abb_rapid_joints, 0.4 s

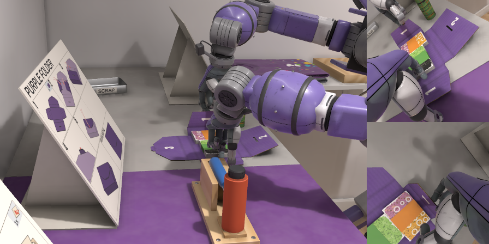R joints 139 28 -100 92 94 -94 136, 548 -72 61, -13 42 -90, 27 -86 -44, 30, tips 16 16 107, 16 78 107, 6 44 75, -10 40 66. L joints 117 42 -79 84 108 -72 -51, 563 124 19, 0 7 -100, -1 100 7, 48, tips 15 -4 124, 15 -90 125, 6 -44 74, -9 -40 66. Torso joints 267. Base. Camera 827 1100 481, -15 -93 -35, -99 15 3
T_ROB_R: MoveAbsJ [139.4,27.7,-99.9,92.3,93.8,-93.9,135.6], vmax, fine, tool0;
T_ROB_R: g_MoveTo 29.7;
T_ROB_R: Set_thumb [16.0,16.0,106.9];
T_ROB_R: Set_index [16.0,77.6,107.2];
T_ROB_R: Set_middle [6.1,43.8,74.7];
T_ROB_R: Set_ring [-9.7,40.1,66.2];
T_ROB_L: MoveAbsJ [117.4,42.4,-79.2,84.3,108.4,-72.3,-51.3], vmax, fine, tool0;
T_ROB_L: g_MoveTo 48.0;
T_ROB_L: Set_thumb [14.9,-3.8,124.0];
T_ROB_L: Set_index [15.0,-89.8,125.1];
T_ROB_L: Set_middle [6.1,-43.9,74.3];
T_ROB_L: Set_ring [-9.5,-40.1,65.6];
Set_torso [267.3];
Set_base [0.0,0.0,0.0];

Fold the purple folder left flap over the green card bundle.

T_ROB_R: MoveAbsJ [138.0,25.6,-99.4,92.7,91.6,-92.1,128.0], vmax, fine, tool0;
T_ROB_R: g_MoveTo 29.6;
T_ROB_R: Set_thumb [16.1,16.2,106.4];
T_ROB_R: Set_index [15.1,76.5,107.2];
T_ROB_R: Set_middle [6.1,43.8,74.6];
T_ROB_R: Set_ring [-9.9,39.7,66.8];
T_ROB_L: MoveAbsJ [117.3,42.1,-79.7,84.2,107.7,-72.4,-51.1], vmax, fine, tool0;
T_ROB_L: g_MoveTo 49.9;
T_ROB_L: Set_thumb [15.4,-3.8,124.5];
T_ROB_L: Set_index [15.0,-93.6,125.2];
T_ROB_L: Set_middle [6.1,-43.9,73.7];
Set_base [-0.1,0.0,0.0];
